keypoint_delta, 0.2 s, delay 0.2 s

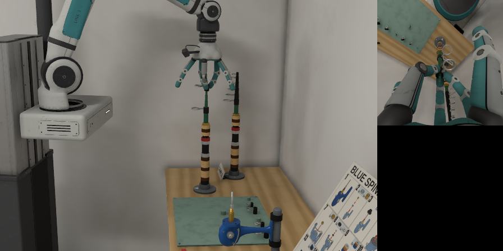R 65 296 1735, -1 100 0, 23 0 97, 11, tips 0 -13 146, 95 -31 142, 8 11 145, -9 12 146, -95 -31 142. Camera 681, 0 25 97, 100 -1 0

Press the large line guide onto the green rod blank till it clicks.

R499546499505499513498499491t500515491i495501502m492488491r508489492l505502502
